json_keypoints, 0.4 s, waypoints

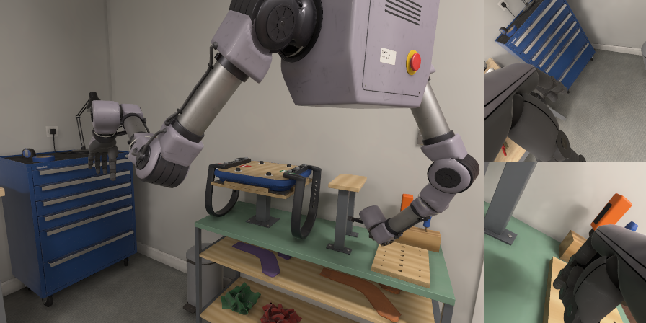R 190 -503 773, 15 -32 -93, 22 -91 35, 0, tips 21 44 80, 20 48 125, 5 43 75, -11 40 66, -27 38 60. L 592 424 1066, 0 0 -100, -100 0 0, 96, tips 15 12 123, 26 -105 124, 5 -106 125, -16 -106 122, -40 -102 103. Base. Camera -365 527 1263, 83 -54 -17, -54 -84 2
{"right": {"points": [172.1, -464.5, 885.3, 187.7, -494.3, 769.7, 192.1, -512.5, 776.7], "thumb": [20.7, 44.3, 80.4], "index": [20.4, 47.6, 124.7], "middle": [5.0, 43.2, 74.7], "ring": [-11.3, 40.1, 66.2], "little": [-27.1, 37.7, 59.6]}, "left": {"points": [592.2, 423.9, 1185.8, 534.3, 423.9, 1065.7, 650.3, 424.0, 1065.8], "thumb": [15.0, 12.0, 123.1], "index": [25.9, -105.4, 124.4], "middle": [5.0, -106.2, 125.3], "ring": [-16.1, -106.4, 121.7], "little": [-39.7, -102.0, 103.2]}, "base": [0.0, 0.0, 0.000]}

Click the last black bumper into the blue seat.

{"right": {"points": [172.4, -465.1, 865.1, 187.4, -494.2, 749.3, 191.7, -512.4, 756.1], "thumb": [20.8, 43.7, 79.8], "index": [20.4, 48.5, 124.7], "middle": [5.0, 42.7, 75.3], "ring": [-11.1, 40.1, 66.1], "little": [-27.0, 37.7, 59.5]}, "left": {"points": [592.2, 424.1, 1185.8, 534.3, 424.0, 1065.8, 650.3, 424.1, 1065.9], "thumb": [15.0, 11.9, 123.1]}, "base": [0.1, 0.0, 0.000]}
